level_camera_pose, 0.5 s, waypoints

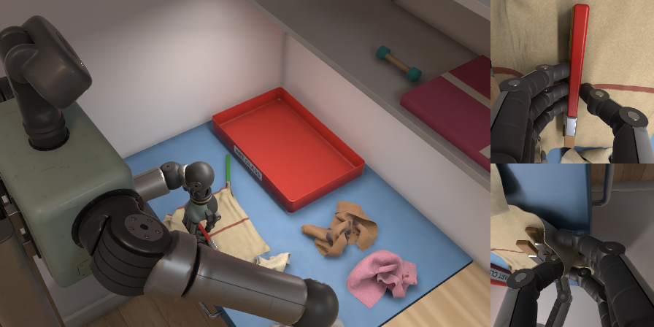R -115 1317 869, -12 81 57, -86 20 -46, 0, tips 0 -4 142, 23 -8 143, 0 9 150, -23 -7 143. L -116 1317 979, -2 100 0, 87 1 50, 9, tips 0 16 145, 23 -11 147, 0 -11 146, -23 -10 146. Base. Camera 1349, 0 73 69, 100 -1 0
R471829467488581557414520454000t500500500i500500500m500500500r500500500 L471829495498600500587501550009t500500500i500500500m500500500r500500500 B500500500

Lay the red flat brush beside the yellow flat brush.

Rt500510495m500482492 L471830495499600501587500549000t500491496i500504499m500505498r500505498
